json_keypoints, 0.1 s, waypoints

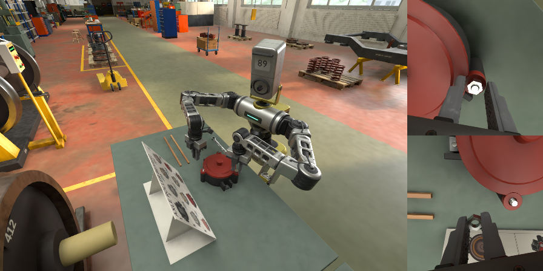R 464 -54 129, 0 0 -100, -7 100 0, 16. L 336 116 89, 0 1 -100, -28 96 1, 26. Base. Camera 888 539 774, -51 -64 -58, -78 62 0
{"right": {"points": [464.6, -54.4, 248.9, 465.7, -72.3, 128.9, 463.1, -36.0, 129.0]}, "left": {"points": [336.7, 115.2, 208.7, 329.8, 138.7, 89.0, 342.8, 94.1, 88.5]}, "base": [0.0, 0.0, 0.000]}

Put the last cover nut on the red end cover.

{"right": {"points": [464.1, -54.7, 249.0, 465.1, -71.0, 129.0, 463.1, -38.5, 129.0]}, "left": {"points": [335.7, 115.3, 208.5, 335.9, 133.8, 88.7, 335.5, 99.2, 88.3]}, "base": [-0.1, 0.1, 0.001]}
